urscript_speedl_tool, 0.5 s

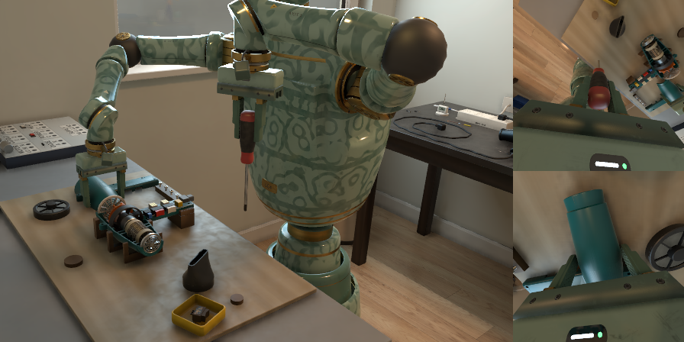R -359 558 1172, -1 100 0, -78 -1 -62, 79. L -4 295 921, 0 100 0, -92 0 38, 29. Base. Camera 586, 1 37 93, 100 -4 0

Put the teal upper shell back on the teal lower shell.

speedl(in_tool([0.020, 0.005, -0.142, 0.00, 0.00, 0.00]), a=5) # right
rq_move(96) # right
speedl(in_tool([0.000, 0.000, 0.000, 0.00, 0.00, 0.00]), a=5) # left
rq_move(252) # left
set_base([0.000, 0.000, 0.000])
